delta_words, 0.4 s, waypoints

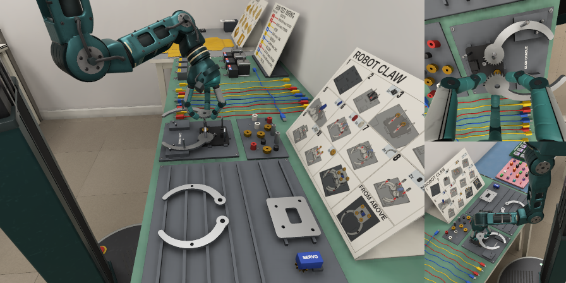R -27 367 662, 1 100 -1, -82 1 58, 44, tips 0 -28 151, 26 15 152, -28 16 152. Base. Camera 446, -1 58 81, 100 2 0

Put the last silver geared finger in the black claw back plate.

R left 1 down 8 away 5 tipaway 0 close 15t500505499i489496496m512494495 B500500500
